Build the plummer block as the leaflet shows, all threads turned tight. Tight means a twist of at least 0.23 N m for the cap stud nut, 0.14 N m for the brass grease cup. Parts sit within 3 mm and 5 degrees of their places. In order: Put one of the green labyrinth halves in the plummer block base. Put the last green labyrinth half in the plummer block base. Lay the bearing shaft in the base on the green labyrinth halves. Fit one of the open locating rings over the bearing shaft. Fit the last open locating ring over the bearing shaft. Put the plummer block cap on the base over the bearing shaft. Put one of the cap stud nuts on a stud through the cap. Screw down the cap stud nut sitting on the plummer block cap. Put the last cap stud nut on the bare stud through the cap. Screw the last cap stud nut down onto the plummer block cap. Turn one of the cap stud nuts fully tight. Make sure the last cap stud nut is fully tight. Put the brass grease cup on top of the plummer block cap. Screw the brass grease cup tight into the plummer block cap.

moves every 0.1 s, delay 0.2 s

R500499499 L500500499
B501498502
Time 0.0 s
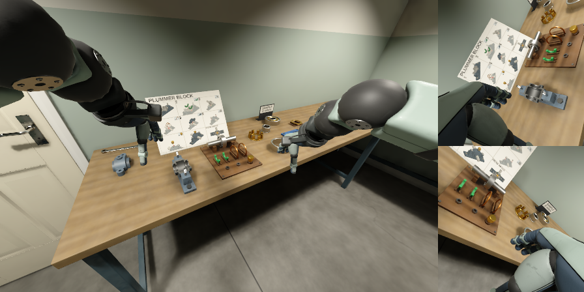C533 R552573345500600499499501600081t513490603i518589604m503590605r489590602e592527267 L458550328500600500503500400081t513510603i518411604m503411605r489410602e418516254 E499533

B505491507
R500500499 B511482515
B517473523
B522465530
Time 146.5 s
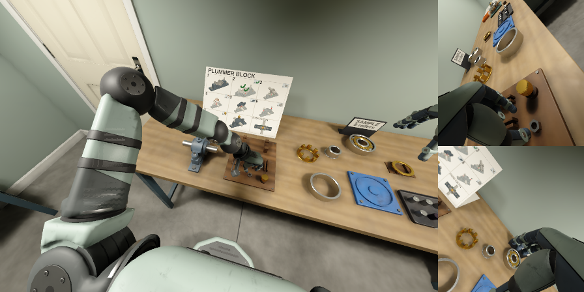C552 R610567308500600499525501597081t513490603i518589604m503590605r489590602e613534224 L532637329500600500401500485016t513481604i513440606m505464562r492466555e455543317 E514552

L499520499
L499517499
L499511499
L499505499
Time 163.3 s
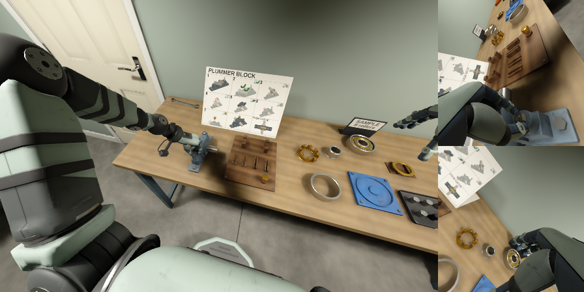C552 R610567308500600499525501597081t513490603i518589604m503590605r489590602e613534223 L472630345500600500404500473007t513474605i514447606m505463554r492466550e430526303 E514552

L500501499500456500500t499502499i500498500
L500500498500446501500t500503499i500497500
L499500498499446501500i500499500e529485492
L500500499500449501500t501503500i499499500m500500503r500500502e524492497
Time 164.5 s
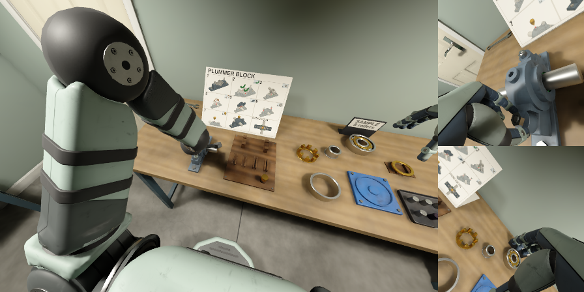C552 R610567309500600499525501597081t513490603i518589604m503590605r489590602e613535224 L472630345500600499541499409012t512478604i513444605m505463561r492466554e466520297 E514552

L498500499500500500500t501490497i502512496m500500499r500500499
L497500498500531499500t502482493i503519492m500500497r500500497e482492499
L498499498500549499500t502481492i503519492
L499499498500553499500t501479491i504520491m500500497
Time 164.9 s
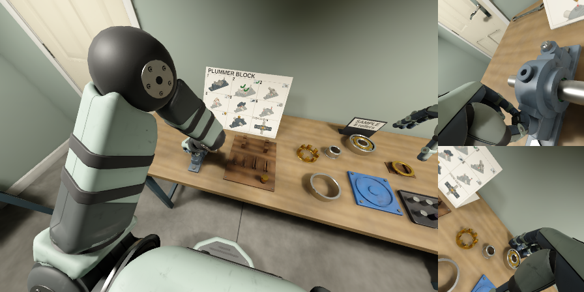C552 R610567308500600499525501597081t513490603i518589604m503590605r489590602e613534223 L472630345499600500570500429006t513474604i513448605m505463561r492466555e474524297 E514552

L499499499500550499500t500479491i504522490m500500497r500500498e450491503
L499499499500547499500r500500498e446495503
L500499499500546499500i504521491m500500497r500500498e454498501
L500499499500545498500t500481492i502520491r500500498e466501501
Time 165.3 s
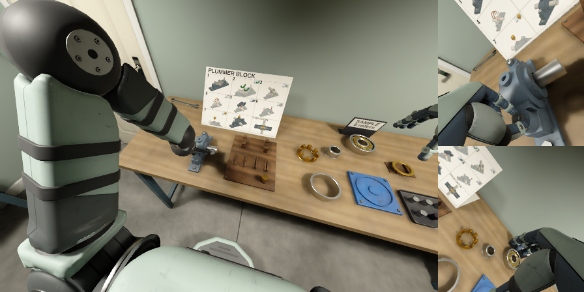C552 R610567309500600499524501597081t513490603i518589604m503590605r489590602e613534224 L472630345499600500505500400004t514472604i513448605m505463558r492466551e458519297 E514552

L500498499501548498500t501482493i502519492m500500498r500500498
L500498499501550499500t502483494i500518493m500500498r500499498e459513508
L501497499501554499500t508480491i495520490
L499497500501558500500t511478491i502522490m500499498
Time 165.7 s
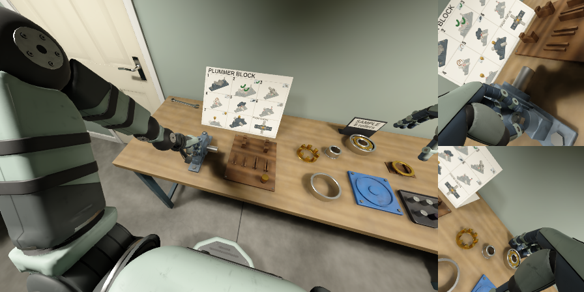C552 R610567309500600499525501597081t513490603i518589604m503590605r489590602e613534224 L472630345500600500442500419002t507471603i519450605m505463555r492466549e440519298 E514552

L499497500501548499500t504488496i502512496m500500499
L499497499500525499500t496500500i500501500m500500501r500501501
Li501500500
L500498499t495500499i501500499
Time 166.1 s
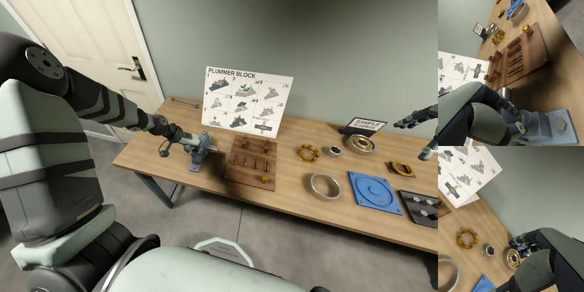C552 R610567308500600499525501597081t513490603i518589604m503590605r489590602e613534223 L472630345500600500403500476005t513473604i514448605m506463553r492465548e431526303 E514552

Lt497500499
Lt499500499i500500499
Lt499502499i500498500
hold
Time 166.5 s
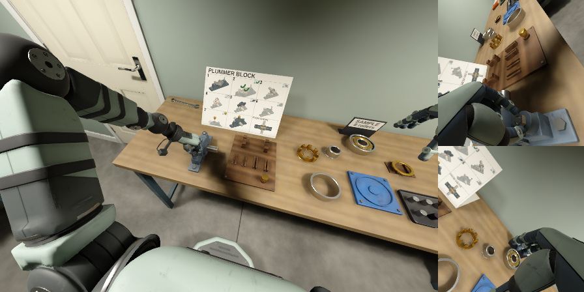C552 R610567309500600499525501597081t513490603i518589604m503590605r489590602e613534224 L472630345500600500403500477007t508474604i515447605m505463555r492466549e431527304 E514552

L499499498500496500500
L499500498500477500500t501502500m500500502r500500501
L500500499500456501500t503502501i499499500m500501505r500500504
L500500498500445501500t504502501i498499500m500500505r500500505
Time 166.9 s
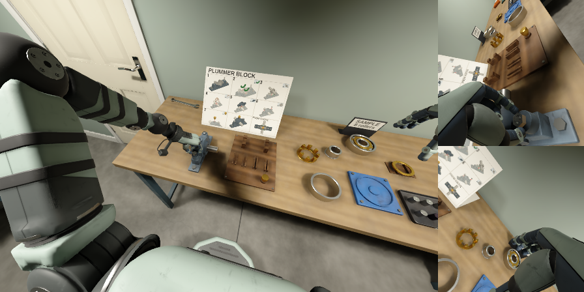C552 R610567308500600499525501597081t513490603i518589604m503590605r489590602e613534224 L472630345500600500404500472010t507476603i515445605m505463555r492466549e431526303 E514552

L500500498500443501500t504501501m500500505e531484491
L500500499500447500500i499499501r500500503e529490495
L499500500500452500500e528497501
L498500500500453501500m500500501e532502505
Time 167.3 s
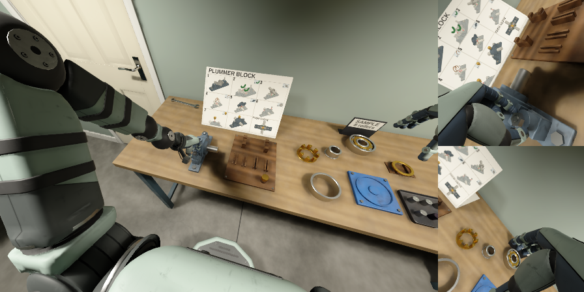C552 R610567309500600499525501597081t513490603i518589604m503590605r489590602e613535224 L472630345500600499451499413012t511478604i513444605m506463560r492466554e438520299 E514552

L497500500500452501500e546505505
L497500500500450501500t500499501i499503500m500500501
L498501500500447501500t501496501i500505500
L499501499500449501500
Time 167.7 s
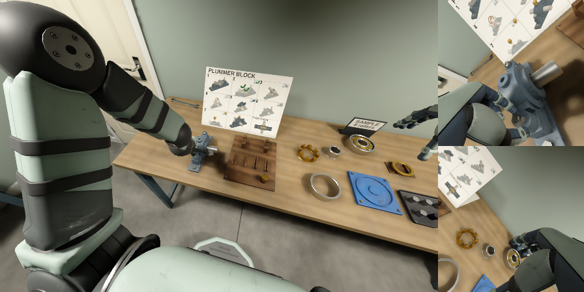C552 R610567309500600499525501597081t513490603i518589604m503590605r489590602e613534224 L472630345500600500516500401012t512478604i513444606m506463562r492466555e452520299 E514552

L499500499500468501500t501496499i501505499
L498500499500494500500t501489496i502513495m500500498r500500499
L497500499500524499500t500498500i500502499m499500500r500500501
L498500498500544499500i500502499e462491502
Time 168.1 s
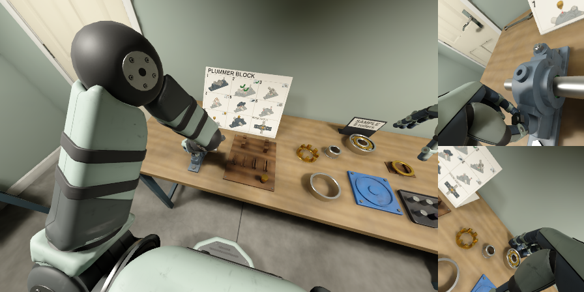C552 R610567309499600499525501597081t513490603i518589604m503590605r489590602e612534224 L472630345499600500566500425007t513474604i513447606m506463562r492466555e469523299 E514552

L499499498500549499500t499495499i500506499m500500501r499500500e453492503
L499499499500546499500t500488496i502514496m500500498r500500498
L500499500501544499500e441501503
L500500500501544499500t499495498i501509497m500500497r500500497e450502499
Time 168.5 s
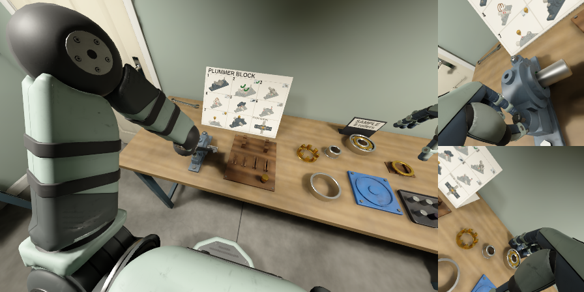C552 R610567309500600499524501597081t513490603i518589604m503590605r489590602e613535224 L472630345500600500514500401006t514474605i513446606m505463562r492466555e457520299 E514552

L500500499500544499500t499497499i501506498m500500497e469502497
L501499499500547499500t499497499i501505499r500500498e473506500
L501498499500551500500t499495498i501506498m500500497r500500498
L500498499501554499500t501491498i502510497r500500498
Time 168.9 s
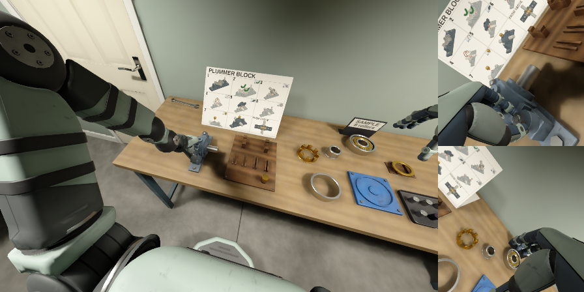C552 R610567309500600499525501597081t513490603i518589604m503590605r489590602e614534224 L472630345500600500454500411007t513474604i513447605m505463559r492466552e438520299 E514552

L499498499501557499500m500500497r500500498
L499498499501546499500t501496499i501504499m500500499r500500499
L499499498500523500500t499501500i499500500m500500501r500500501
L500499498500505500500i500499500
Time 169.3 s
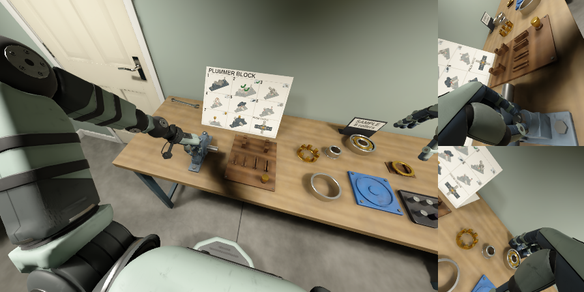C552 R610567308500600499524501597081t513490603i518589604m503590605r489590602e614534224 L472630345500600500405500469006t513474604i513448605m505463556r492466550e428526301 E514552

Lt499502500i500499500
L499499499500486500500i500499500m500500501
L499500499500463500500t500502500
L500500499499447501500t500503500i500497500
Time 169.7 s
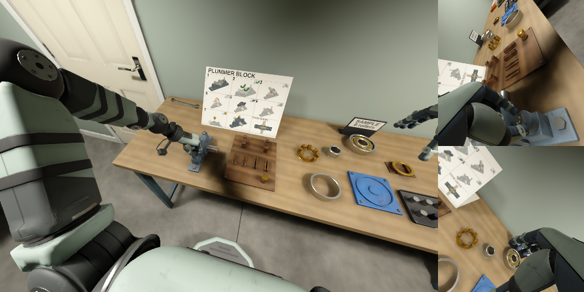C552 R610567308500600499525501597081t513490603i518589604m503590605r489590602e613534224 L472630345500600500403500478009t512476604i513446606m505463557r492466551e428528303 E514552

L500500498499442501500t500502500m500500501r500500501e523483491
L500500498500445501500i500497500m500500502r500500502e523489497
L500500499501451500500i499498500e526495501
L499500500501455500500
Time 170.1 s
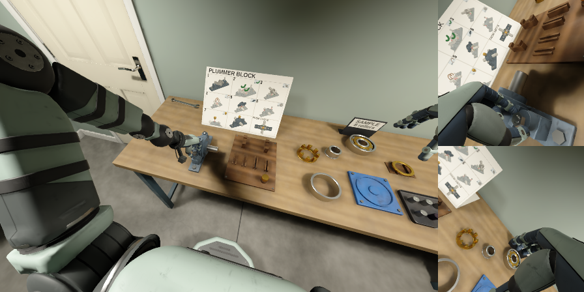C552 R610567309500600499525501597081t513490603i518589604m503590605r489590602e613534224 L472630345500600499443499418012t512478604i513444606m505463558r492466552e432522299 E514552

L498501500500456501500m500500502r500500501e564495499
L498501500500455501500m500500501
L498501499500454501500t501498500i500502500m500500503r500500502
L498501499499449501500t500495500i500506500r500500502
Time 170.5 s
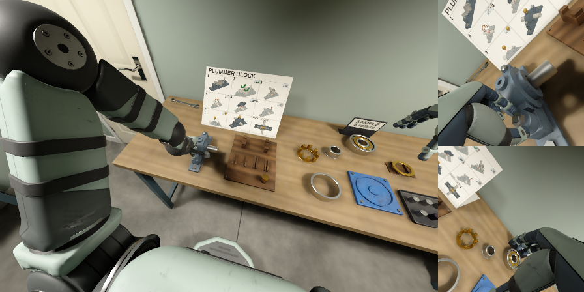C552 R610567309500600499525501597081t513490603i518589604m503590605r489590602e613534224 L472630345500600500504500400013t512478604i513443605m505463560r492466553e450519299 E514552

L498501500499445500500t501492498i501508498m500500501r500500501
L498501499500461500500t502481494i503519493m500500498r500500498
L499500499501487500500t503477491i504523490
L498500499500519500500t503474488i505526487m500500497
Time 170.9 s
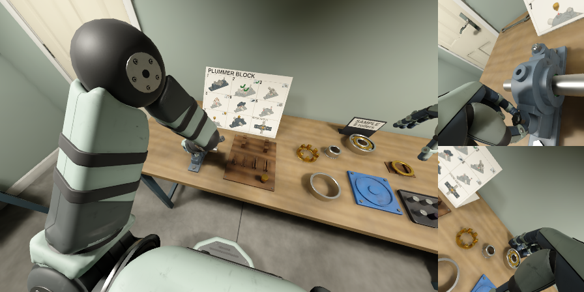C552 R610567309500600499525501597081t513490603i518589604m503590605r489590602e613534224 L472630345500600500569500428007t512474604i513447605m505463562r492466555e470522298 E514552

L498500499500544499500t504471486i505528485m500500497r500500498
L499500499500552498500t504470485i505529484r500500498
L499500499500549499500t503471486i505528486m500500497r500500498e451491504
L499499499500546499500t503474488i505525488r500500498
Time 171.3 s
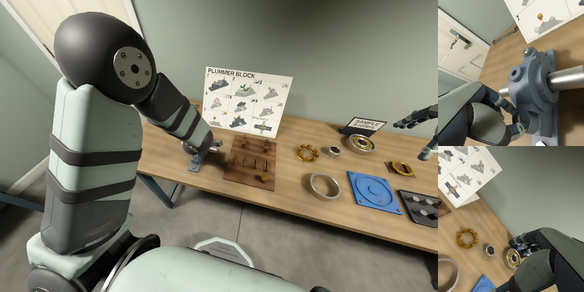C552 R610567309500600499525501597081t513490603i518589604m503590605r489590602e613534224 L472630345500600500540500408004t513472604i513449604m505463558r492466552e468521297 E514552

L500499499500544499500t502477490i504523490m500500497r500500498e442501504
L500499499500544499500t502480492i504520492r500500498e457502501
L500499499500546499500t501484494i503517494m500500498r500499498e473504502
L500499499500551499500t501486495i503515495m500499498
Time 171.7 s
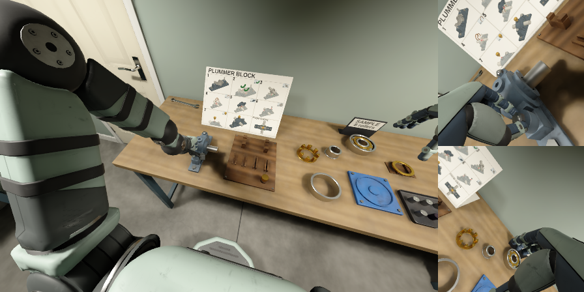C552 R610567309500600499524501597081t513490603i518589604m503590605r489590602e613534224 L472630345500600500477500403004t513472604i513448605m506463555r492466550e446519298 E514552

L500499499501555499500t500489496i502512496
L500499499501559499500t500490497i502511496r500499499
L500498499501554499500t500493498i500507498
L499498499500532500500t500498500i500502500
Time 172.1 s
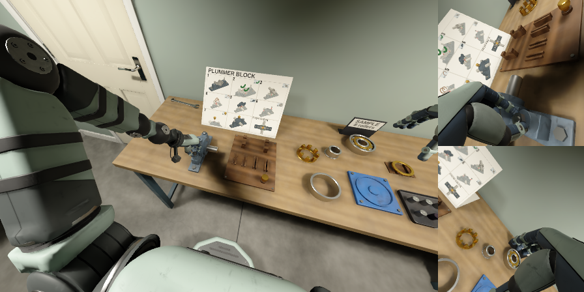C552 R610567309500600499524501597081t513490603i518589604m503590605r489590602e613535224 L472630345500600500417500444005t513473604i513448605m506462553r492465548e432523300 E514552

L500498499500510500500t501500500i501500500m500501501r500501501
Lt500501500i501500500
Li501499499
Li500499500
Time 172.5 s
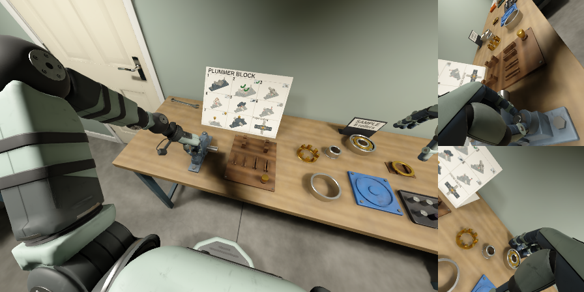C552 R610567308500600499525501597081t513490603i518589604m503590605r489590602e613534223 L472630345500600500402500480007t514475604i513447605m506463553r492465548e430527304 E514552

L499500499t500502500i500497500
L499500499500494500500t500503499
L500500499500475501500
L500500498500457501500t499502500m500500503r500500503
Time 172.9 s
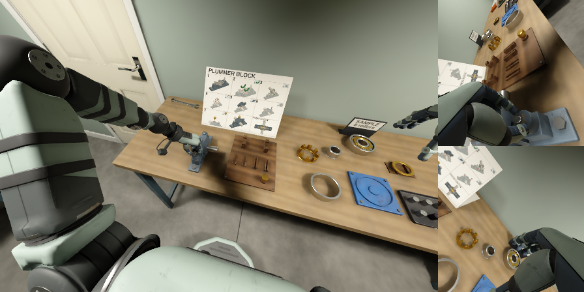C552 R610567309500600499525501597081t513490603i518589604m503590605r489590602e613535224 L472630345500600500402500479009t513476604i514445605m506463554r492466548e430527304 E514552

L500500498500449500500i499500500m500500505r500501505
L499500498500449500500i499500500m500501506
L499500499500451501500m500500505r500500504
L499501500500452501500m500500502e543491496
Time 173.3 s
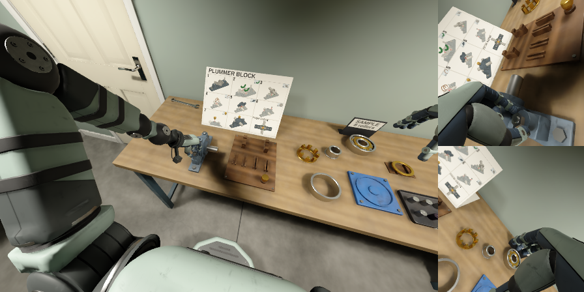C552 R610567309500600499525501597081t513490603i518589604m503590605r489590602e613535224 L472630345500600500432500427012t513478604i513444605m506463557r492466552e433523300 E514552

L500501500500453501500m500500502e534499501
L499501500500454500500i499499500m500500501e537504504
L497501500500452500500i499498500
L497501500500449501500i499499500m500499501r500500501
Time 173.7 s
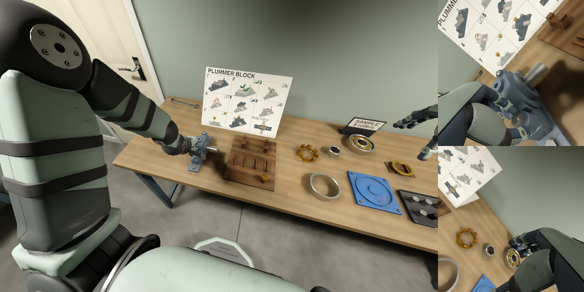C552 R610567309500600499525501597081t513490603i518589604m503590605r489590602e613534224 L472630345500600500493500400012t513478604i513444605m506464561r492466555e448519298 E514552

L499501499500448501500t500497500i500503500
L499501499500448501500t500496500
L498501499499462500500t500496500i500504500
Lt500499500i500501500
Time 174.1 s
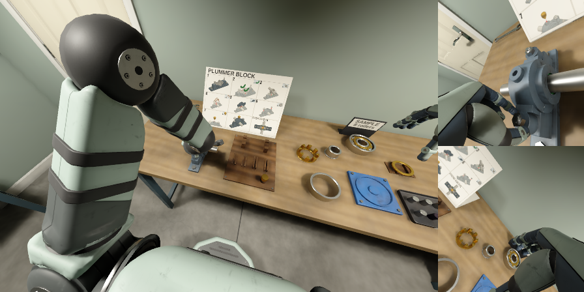C552 R610567309500600499525501597081t513490603i518589604m503590605r489590602e613535224 L472630345500600501560501420011t513477604i513445605m506463562r492466556e469522297 E514552

L498500499500514499500t500495498i501506498m500500499r500500499
L498500498500541499500m500500498r500500498e477489498
L499500498500553499500t500492498i501508498
L499500499500552499500i501508498m500500498r500500498e456490502
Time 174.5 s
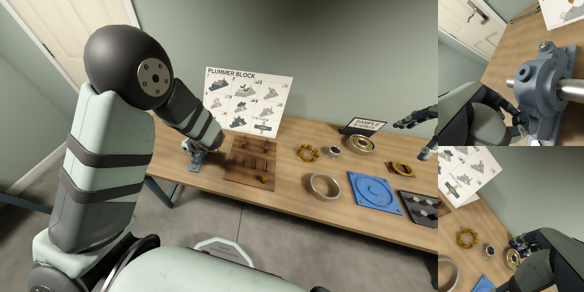C552 R610567308500600499525501597081t513490603i518589604m503590605r489590602e613534224 L472630345500600500566500425007t513475604i513447605m506463562r492466555e473524297 E514552

L500499499500549499500t499492498i502511497m500500498r500500498
L501500499500546499500t500491498e442499505
L501500499500545499500t500490497i502512496m500500498e452501503
L501500499500547499500t501489497i502512496r500500499e467503502
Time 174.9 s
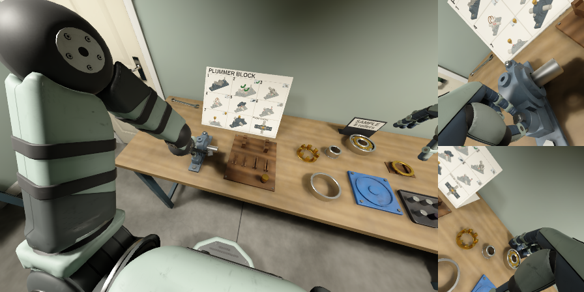C552 R610567309500600499524501597081t513490603i518589604m503590605r489590602e613534224 L472630345500600500499500400006t513473604i513447605m506463559r492466553e455519298 E514552

L501499498500550499500i502513496e467509505
L501499498500554499500t501487496i502513496r500499499
L500499499500558498500t502486495i503515495m500500499r500499499
L500499499501557499500t502489496i502511496
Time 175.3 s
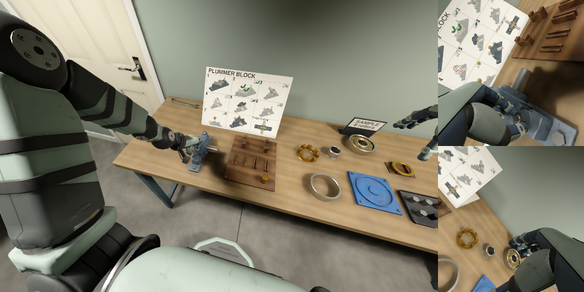C552 R610567309500600499524501597081t513490603i518589604m503590605r489590602e613535224 L472630345499600500436499423005t513473604i513448605m506463558r492466552e438520299 E514552

L500499498501537499500t501496499i501504499r500501500
Lt499500500i499499500m500500501r500501501
L500499498500501500500t499501500m500500501
L499499498500494500500i500499500
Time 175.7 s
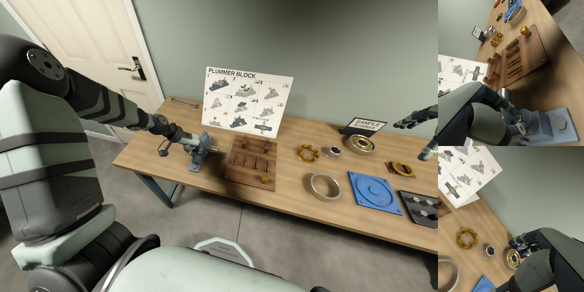C552 R610567308500600499525501597081t513490603i518589604m503590605r489590602e614534223 L472630345501600500403501477006t514474604i513448605m506463557r492465551e431527303 E514552

L499499499500475501500t500501500i500499500
L500500499499454501500t500501500i500498500
L500500499500445501500
L500500498500445501500e529485492
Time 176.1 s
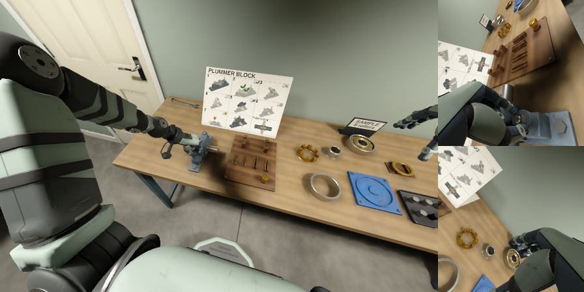C552 R610567308500600499525501597081t513490603i518589604m503590605r489590602e614535223 L472630345500600500411500454008t512475604i513446605m506463558r492466552e430526302 E514552

L499500499500449501500e526492496
L498501500500453500500e525499502
L497501501500455500500e540500503
L497501500500455501500
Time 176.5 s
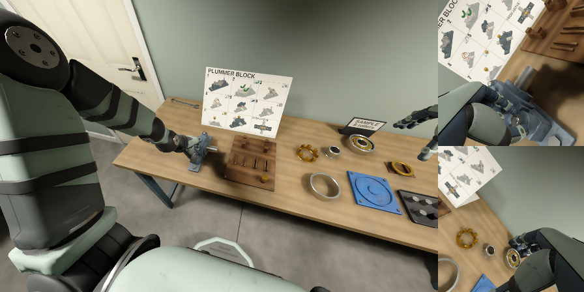C552 R610567309500600499525501597081t513490603i518589604m503590605r489590602e613534224 L472630345500600500467500406010t512476604i513445605m506463558r492466552e439520299 E514552

L498501499500454501500i500499500
L499501499500450501500t500498500i499501500m499501504r500500504
L498501499499445501500t500496499i500503499
L497501499500452501500t502483495i502516495m500500502r500500501
